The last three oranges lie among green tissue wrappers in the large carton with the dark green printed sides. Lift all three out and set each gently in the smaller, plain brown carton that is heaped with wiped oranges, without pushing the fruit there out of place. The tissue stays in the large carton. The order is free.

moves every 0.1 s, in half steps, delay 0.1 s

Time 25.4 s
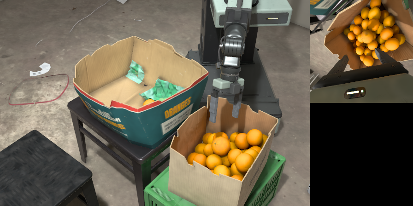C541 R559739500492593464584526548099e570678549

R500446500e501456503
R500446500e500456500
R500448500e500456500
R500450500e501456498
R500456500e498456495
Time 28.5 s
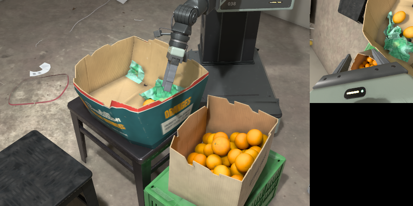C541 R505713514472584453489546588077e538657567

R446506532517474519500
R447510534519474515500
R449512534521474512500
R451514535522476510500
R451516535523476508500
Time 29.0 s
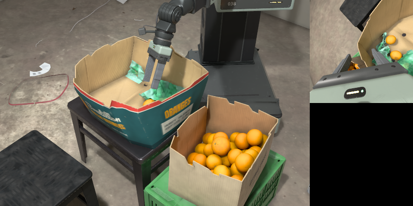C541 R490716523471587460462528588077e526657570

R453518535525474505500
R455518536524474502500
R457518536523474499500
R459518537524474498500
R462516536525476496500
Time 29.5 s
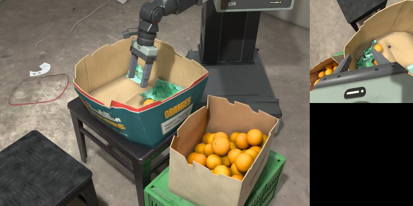C541 R478720533478594474440508580077e511657570

R462514536524476495500
R462512536523474492500
R463510537522474489500
R466508536521474487500
R469506535518476487500
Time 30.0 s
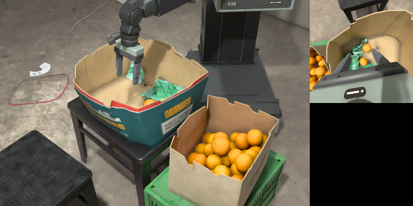C541 R468724543489599490422498563077e495658568

R473504533516480488500
R479500525512484491500
R484500516508488493500
R492500510505494496500
hold
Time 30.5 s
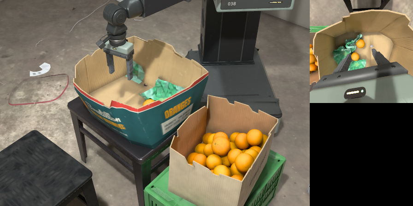C541 R462724550500600500413500549077e482657567

hold
hold
R498504499
R500512500e500512500
R500524500e500524500
R500536500e500536500
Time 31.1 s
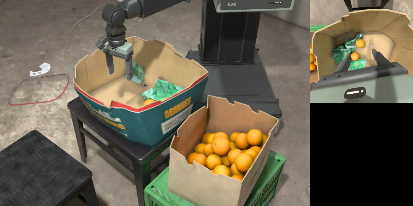C541 R462726550500600500413500549077e481659567

R500548500e500542500
R500558500e500544500
R500558500e500544500
R500558500e500544500
R500556500e500544500
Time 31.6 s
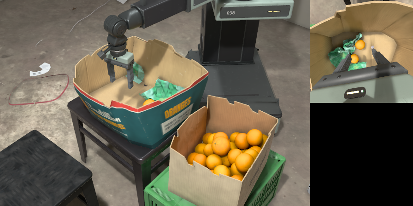C541 R462737550500600500413500549077e481670567

R500558500e500544500
R500556500e500544500
R500556500e500544500
R500556500e500544500
R500556500e500544500
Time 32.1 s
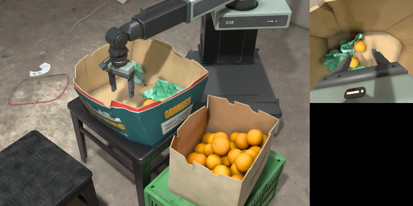C541 R462749550500600500413500549077e481682567

R500556500e500544500
R500554500e500544500
R500548500e500544500
R500534500e500534500
R500516500e500516500
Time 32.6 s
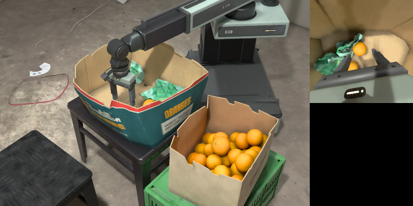C541 R462762550500600500413500549077e481695567

hold
R500498500
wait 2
R500500500500494500511
R501500498500486500500
R501500498500480500500
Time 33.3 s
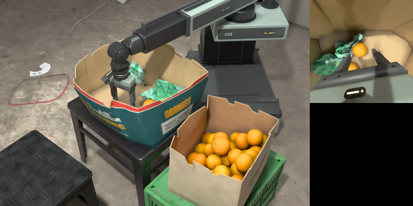C541 R462764550500600500412500548077e481697567

R502500497500474500500
R502500497500468500500
R502500497500464500500
R502500497500464500500
R502500497500464500500
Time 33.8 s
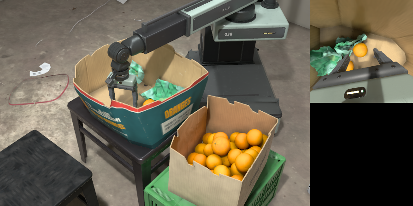C541 R462764549500600500403500523088e481697566

R502500497500466500500
R502500497500470500500
R501500498500478500500
R501500498500484500500
hold
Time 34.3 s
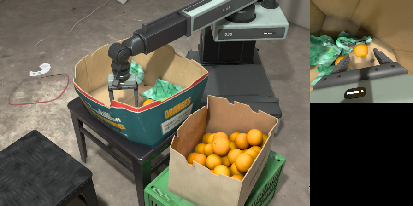C541 R463764548500600500400500494088e481697565

R500500500500498500500
hold
hold
R500504500
R500516500e500516500
R500534500e500532500
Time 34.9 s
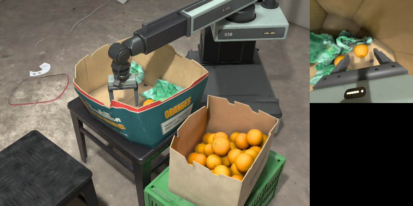C541 R463764548500600500400500490088e481697565

R500548500e500542500
R500554500e500546500
R500554500e500544500
R500548500e500544500
R500536500e500536500
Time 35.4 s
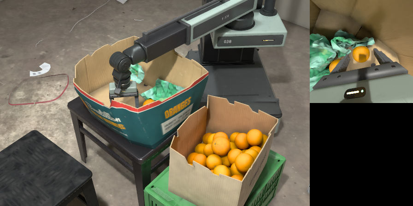C541 R463775548500600500400500490088e481708565

hold
R500502500
hold
hold
R500500500500500500471
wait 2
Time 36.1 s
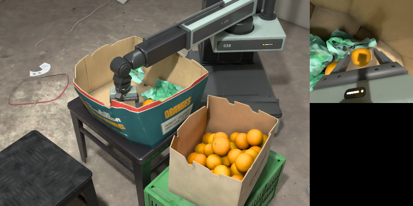C541 R463780548500600500400500490088e481713565

hold
hold
hold
hold
R500500500500500500493
R500500500500500500504
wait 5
R500498500
R500494500
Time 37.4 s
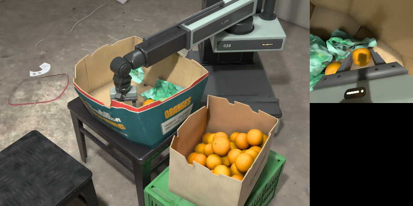C541 R463780548500600500400500490063e481713565

R500484500e500486500
R500474500e500474500
R500464500e500466500
R500456500e500460500
R500448500e500456500
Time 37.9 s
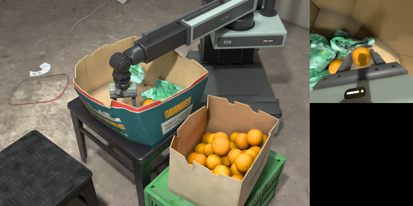C541 R463774548500600500400500490063e481708565

R500440500e500456500
R500440500e500456500
R500442500e500456500
R500440500e500456500
R500440500e500456500
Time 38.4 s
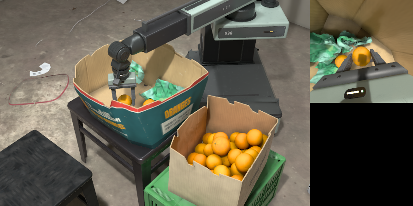C541 R463761548500600500400500490063e481695565

R500442500e500456500
R500442500e500456500
R500442500e500456500
R500442500e500456500
R500440500e500456500
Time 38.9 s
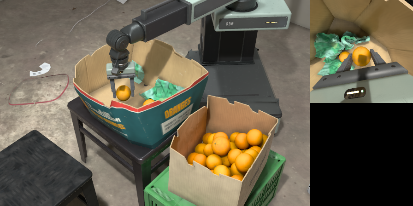C541 R463749548500600500400500490063e481683565

R500442500e500456500
R500440500e500456500
R500442500e500456500
R500440500e500456500
R500442500e500456500
